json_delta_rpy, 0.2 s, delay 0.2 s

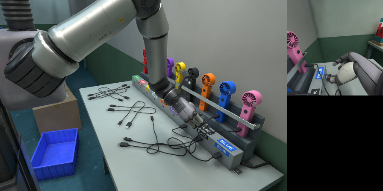R 499 -292 946, 69 -37 -62, -47 -88 0, 19, tips 13 18 104, 13 61 105, 5 37 62, -8 34 56. Base. Camera 88 -611 1269, 45 78 -43, 87 -49 1

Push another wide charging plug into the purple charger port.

{"base": {"forward": 2.6, "left": 43.6, "turn_left": 0.0}}
